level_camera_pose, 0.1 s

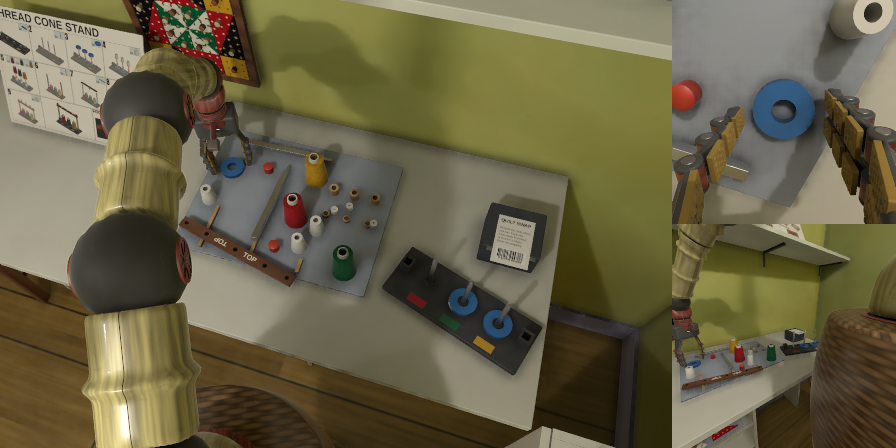R -303 1065 775, 0 100 0, -99 0 -14, 72. Base. Camera 1931, -4 87 49, 100 4 0
R424766444500600500401500486072 B500500500

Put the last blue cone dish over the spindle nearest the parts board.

R424769444500600500401500486072
